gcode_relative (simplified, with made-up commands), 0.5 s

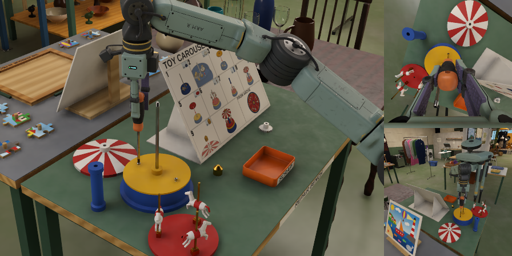R 781 298 226, 1 0 -100, 56 -83 0, 31. Base. Camera -20 1034 835, 55 -65 -52, -74 -67 4

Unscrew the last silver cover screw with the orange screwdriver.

G91 G1 X-1.5 Y-1.5 Z0.1 A0.3 B-0.3 C61.3 S21.6
